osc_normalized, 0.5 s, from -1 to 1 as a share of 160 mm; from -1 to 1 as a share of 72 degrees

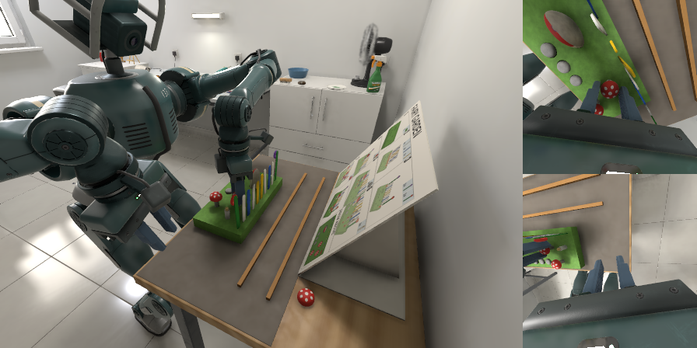R 401 -262 129, 10 25 -96, 15 -96 -24, 24. L 410 -41 65, 1 -1 -100, 71 -70 2, 34. Base. Camera 671 -448 432, -37 76 -54, 90 44 0

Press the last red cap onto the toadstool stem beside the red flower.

[0.076, 0.027, -0.021, 0.008, 0.023, -0.055, 0.21, 0.002, 0.010, 0.029, 0.009, 0.003, -0.003, 0.28, 0.000, 0.000, 0.000]
